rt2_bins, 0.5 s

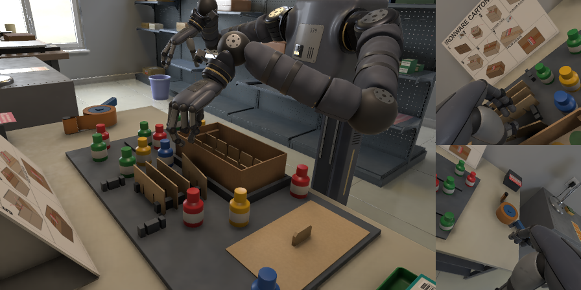R 472 -246 191, 0 0 -100, 100 0 0, 96, tips 15 -12 123, 21 106 124, 4 106 125, -13 107 122, -28 104 102. L 626 249 119, 8 4 -100, -97 -24 -8, 13, tips 15 -33 124, 24 -61 125, 6 -61 125, -10 -39 64, -21 -39 58. Base. Camera 824 847 386, -38 -83 -41, -91 41 3

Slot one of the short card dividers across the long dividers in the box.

0 128 128 128 128 128 128 0 128 128 128 128 128 128 128 128 128 128 128 128 128 128 128 197 161 111 126 125 130 219 128 128 128 128 128 128 128 128 128 128 127 129 128 128 129 128 128 128
